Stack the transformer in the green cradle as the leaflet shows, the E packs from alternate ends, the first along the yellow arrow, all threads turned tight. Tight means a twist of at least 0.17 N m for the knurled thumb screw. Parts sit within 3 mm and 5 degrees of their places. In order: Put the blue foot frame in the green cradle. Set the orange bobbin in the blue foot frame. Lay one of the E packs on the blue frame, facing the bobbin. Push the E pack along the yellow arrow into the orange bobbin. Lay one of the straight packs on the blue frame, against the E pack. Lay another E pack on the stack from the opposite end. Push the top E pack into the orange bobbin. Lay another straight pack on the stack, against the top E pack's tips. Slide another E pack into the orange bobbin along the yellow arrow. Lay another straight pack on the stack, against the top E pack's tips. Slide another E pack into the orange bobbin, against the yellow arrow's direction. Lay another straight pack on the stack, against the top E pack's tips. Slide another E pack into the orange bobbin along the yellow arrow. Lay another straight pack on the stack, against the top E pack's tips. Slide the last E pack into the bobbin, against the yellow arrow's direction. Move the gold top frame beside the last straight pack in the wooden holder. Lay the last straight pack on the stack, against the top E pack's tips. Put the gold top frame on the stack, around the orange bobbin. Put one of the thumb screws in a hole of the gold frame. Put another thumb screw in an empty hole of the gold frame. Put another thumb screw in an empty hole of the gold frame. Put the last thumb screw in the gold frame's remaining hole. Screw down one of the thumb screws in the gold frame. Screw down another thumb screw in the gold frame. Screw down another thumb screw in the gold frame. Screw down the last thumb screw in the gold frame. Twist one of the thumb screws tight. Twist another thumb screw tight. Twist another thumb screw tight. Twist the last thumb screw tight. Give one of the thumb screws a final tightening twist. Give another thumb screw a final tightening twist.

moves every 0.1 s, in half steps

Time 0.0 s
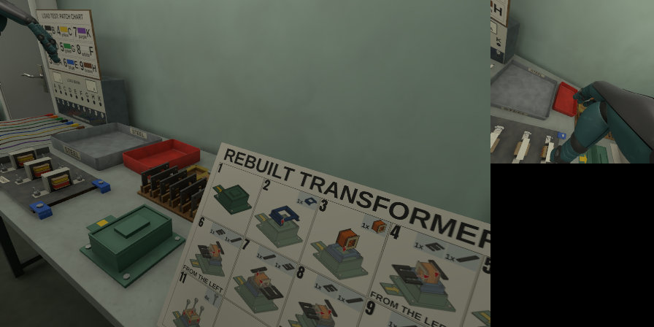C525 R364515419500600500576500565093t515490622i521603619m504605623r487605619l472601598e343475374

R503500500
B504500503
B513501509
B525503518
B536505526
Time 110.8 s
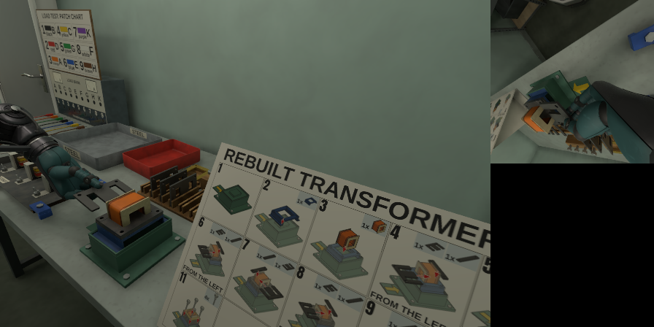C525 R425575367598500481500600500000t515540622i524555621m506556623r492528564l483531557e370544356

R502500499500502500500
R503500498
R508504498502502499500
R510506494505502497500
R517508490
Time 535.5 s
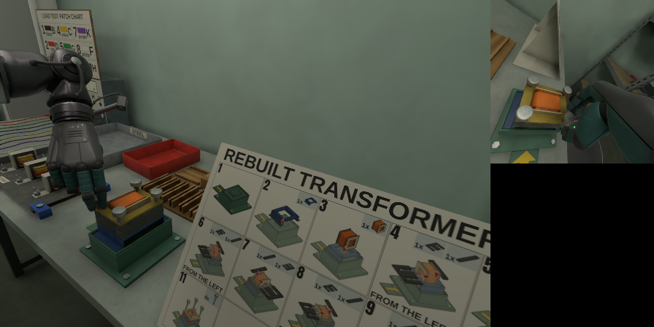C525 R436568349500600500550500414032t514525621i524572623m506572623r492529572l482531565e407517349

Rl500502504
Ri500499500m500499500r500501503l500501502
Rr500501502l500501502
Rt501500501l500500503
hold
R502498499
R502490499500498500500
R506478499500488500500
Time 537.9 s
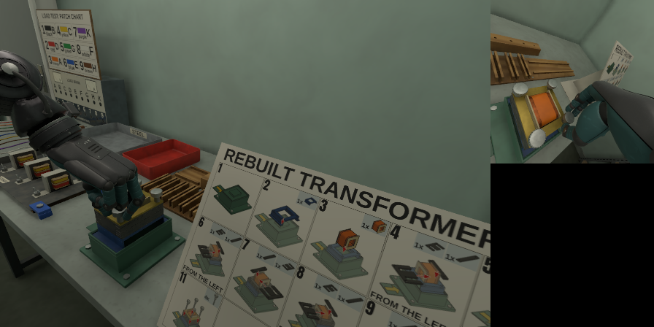C525 R450568340500600500600500500020t515530622i524565623m506566623r491532578l482532570e407517316

Rt500505499i500494499m500495500
Rt500505500i500499500m500495500
Rt500500499m500495500
Rt500505498i499498499m500498499
Rt501515494i498491498m499494497r500499497l501500498
Rt502520492i498489497m499491495r500499496l502499496
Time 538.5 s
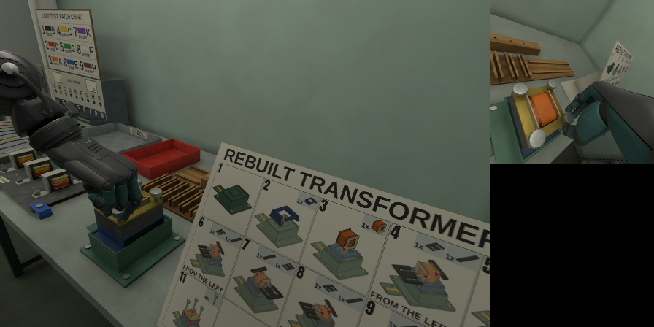C525 R450568340500600500600500500015t515532622i524563623m506562623r491532578l482532570e407517316

R501500502500508500500
R501500502500524500500m500492497r500499496l502499496
R503500501500536500500r500499496l502499496
R501500502500540500500r500499496
R501500502500540500500t505518493i498491498r500499496l501499496
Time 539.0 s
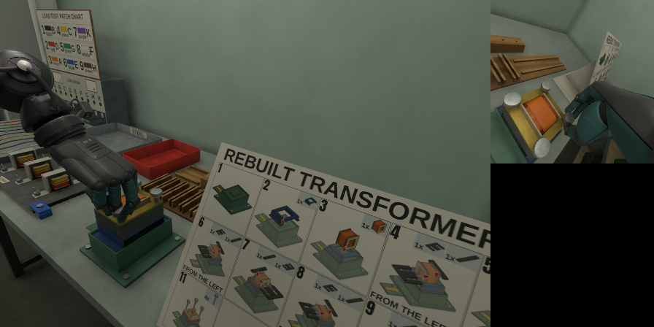C525 R450568340500600500597500477013t512534621i524562623m506561623r492530573l484530563e408517322

R503500501498540501500r500499496
R502500499498530501500t508520492i498490497m499489495r500499496l500500497
R502500499500514500500t509523491i498488497m499488495r500499496
Rt510525489i497487496m499488494r500499496
Rr500500496l500501499
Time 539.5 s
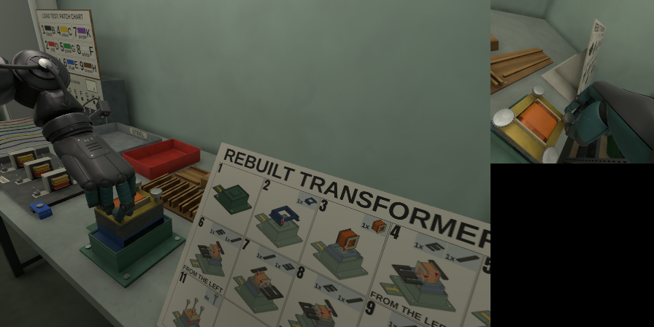C525 R450568340500600500590500456011t511534621i524561623m505560622r492528568l483530559e409517328

Rt511525488r500500496l500501499
Rt506513496i499493499m500495498r500500499
Rt499500500i501500500m501500500r500500502l500499501
Rt500499500m500501500r500500502l500499501
R503500501i500501500m500501500
R501500502t501500500m500501500
Rt501500500i500502500m500502500
Rt501496500i500506500m500505500r500500501l501500501
Rt503492500i499510500m500509500r500500503l500501505
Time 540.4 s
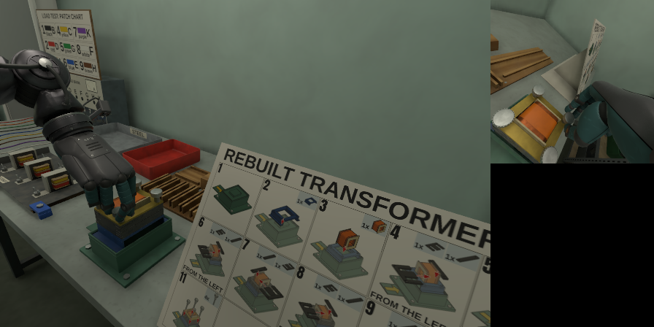C525 R450568340500600500590500456018t510531622i525564623m505563622r492528568l483530559e409517328

Rt504493500i499506500m501507501
Rt503496500r500501503l499502509
Rt502499500r500501503
Rr500501503
Rr499501503l500501504
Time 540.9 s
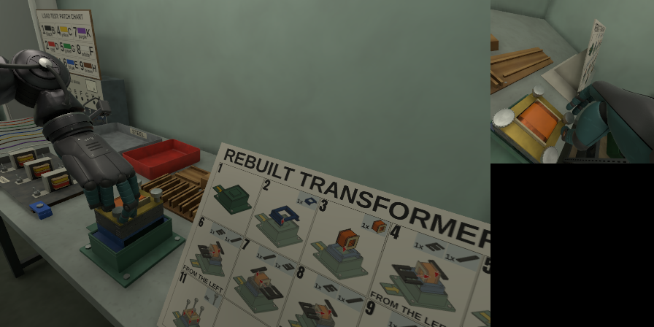C525 R450568340500600500590500456031t514524622i524571623m506570623r492530575l482531568e409517328

Rr499501503
hold
Rr500501502
Rl501501501
Rt501503500i500495500m500495500
Rt501505500i500494500m500494500
Ri500493500m500494500
Rt500504500i500493499m500494499
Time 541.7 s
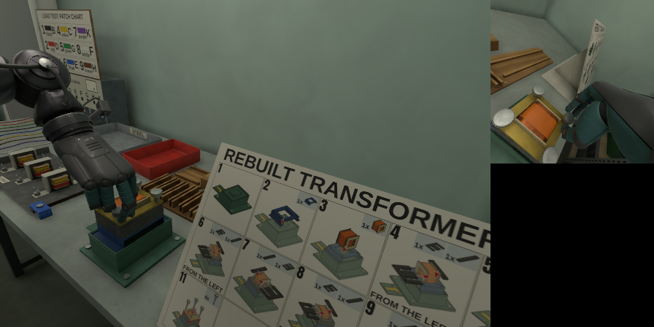C525 R450568340500600500590500456022t515528622i524565623m506565623r492531578l482532570e409517328

Rt500503500i500494499m500494499
Rt500503500i499499500m500494500
Rt500504500i499501500m500500499
Rt500504499i499498500m500498499r500500499
Rt501513495i499492498m499493496r500499496l501499497
Rt502517493i498489497m499489496l501499496
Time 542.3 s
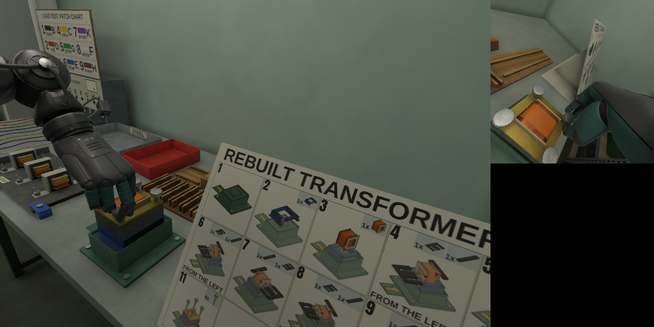C525 R450568340500600500590500456014t515532621i524562623m506561623r492531577l482532569e409517328

Rt502517493r500499496l502499496
Rt502517493i498489497m500490496r500499496l502499496
Rt501517494r500499496l502500496
Rr500499496l501499496
Rr500499496l501499496
R501500502500510500500r500499496l500499496
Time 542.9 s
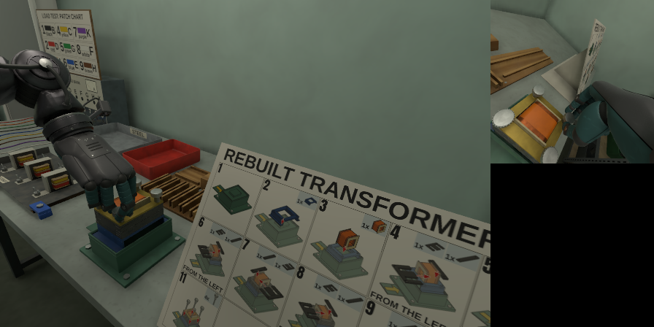C525 R450568340500600500590500456013t515533621i524562623m506560623r492529571l484530562e409517328

R501500502500528500500
R501500502500530500500i498490498r500499496
R500500500500516500500r500499496l500501498
hold
Rt505520492i498490497m499488495r500500497
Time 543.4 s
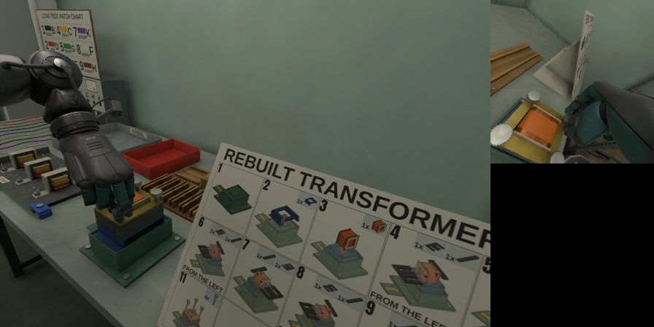C525 R450568340500600500581500442013t513533621i524561623m506561623r492528566l483531557e411517332

Rt506523491i498488497m499486494
R500500500498510501500t506524489i498487496r500501498
R502500499499530503500r500501498
R502500499501532502500
R500500500500516500500
